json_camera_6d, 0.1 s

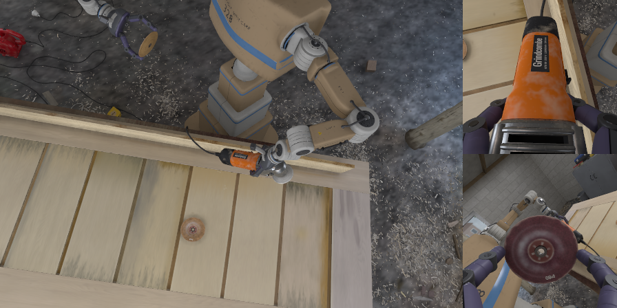R -285 -375 1125, 81 59 -2, -53 73 43, 93, tips 0 -54 146, 0 56 147. L 91 35 1273, -38 20 90, 33 -88 33, 51, tips 0 33 145, 0 -34 147. Camera 2216, 10 -37 -93
{"right": {"position": [-0.285, -0.375, 1.125], "rotation": [-0.270, 0.337, -0.902, -0.528, 0.732, 0.431], "gripper": 0.093, "thumb": [0.000, -0.054, 0.146], "index": [0.000, 0.056, 0.147]}, "left": {"position": [0.091, 0.035, 1.273], "rotation": [-0.865, -0.426, -0.266, 0.331, -0.882, 0.335], "gripper": 0.051, "thumb": [0.000, 0.033, 0.145], "index": [0.000, -0.034, 0.147]}}

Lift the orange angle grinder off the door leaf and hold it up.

{"right": {"position": [-0.284, -0.375, 1.125], "rotation": [-0.270, 0.337, -0.902, -0.528, 0.731, 0.431], "gripper": 0.078, "thumb": [0.000, -0.044, 0.146], "index": [0.000, 0.040, 0.148]}, "left": {"position": [0.078, 0.013, 1.247], "rotation": [-0.787, -0.568, -0.241, 0.462, -0.801, 0.380], "gripper": 0.036, "thumb": [0.000, 0.001, 0.133], "index": [0.000, 0.019, 0.120]}}
